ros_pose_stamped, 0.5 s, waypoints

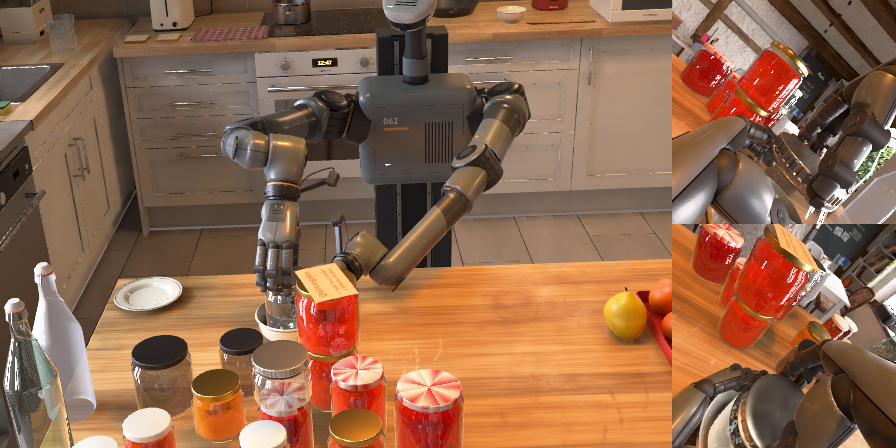R 742 -289 134, -1 -1 -100, 98 -19 -1, 77, tips 16 1 124, 28 94 125, 6 96 125, -17 92 121. L 741 -287 91, 38 -91 -13, -92 -37 -10, 80, tips 16 2 124, 28 -95 125, 6 -95 125, -17 -92 121. Camera 2185 -159 910, -91 -2 -42, -1 100 -4
right_pose: {position: {x: 0.7419, y: -0.2887, z: 0.1335}, orientation: {x: -0.772, y: -0.635, z: 0.006, w: 0.001}}
right_gripper: {position: 0.0770}
right_thumb: {thumb_x: 0.0158, thumb_y: 0.0014, thumb_z: 0.1244}
right_index: {index_x: 0.0279, index_y: 0.0944, index_z: 0.1252}
right_middle: {middle_x: 0.0056, middle_y: 0.0956, middle_z: 0.1247}
right_ring: {ring_x: -0.0166, ring_y: 0.0916, ring_z: 0.1212}
left_pose: {position: {x: 0.7414, y: -0.2867, z: 0.0908}, orientation: {x: 0.603, y: -0.449, z: 0.567, w: 0.336}}
left_gripper: {position: 0.0802}
left_thumb: {thumb_x: 0.0165, thumb_y: 0.0018, thumb_z: 0.1237}
left_index: {index_x: 0.0280, index_y: -0.0951, index_z: 0.1246}
left_middle: {middle_x: 0.0056, middle_y: -0.0949, middle_z: 0.1247}
left_ring: {ring_x: -0.0167, ring_y: -0.0923, ring_z: 0.1211}

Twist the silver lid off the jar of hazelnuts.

right_pose: {position: {x: 0.7426, y: -0.2895, z: 0.1418}, orientation: {x: -0.762, y: -0.648, z: 0.007, w: 0.000}}
right_gripper: {position: 0.0622}
right_thumb: {thumb_x: 0.0207, thumb_y: 0.0395, thumb_z: 0.1214}
right_index: {index_x: 0.0260, index_y: 0.0710, index_z: 0.1252}
right_middle: {middle_x: 0.0056, middle_y: 0.0842, middle_z: 0.1237}
right_ring: {ring_x: -0.0168, ring_y: 0.0914, ring_z: 0.1212}
left_pose: {position: {x: 0.7420, y: -0.2859, z: 0.0905}, orientation: {x: 0.603, y: -0.449, z: 0.568, w: 0.336}}
left_gripper: {position: 0.0654}
left_thumb: {thumb_x: 0.0175, thumb_y: -0.0381, thumb_z: 0.1208}
left_index: {index_x: 0.0270, index_y: -0.0711, index_z: 0.1247}
left_middle: {middle_x: 0.0046, middle_y: -0.0834, middle_z: 0.1245}
left_ring: {ring_x: -0.0166, ring_y: -0.0847, ring_z: 0.1211}
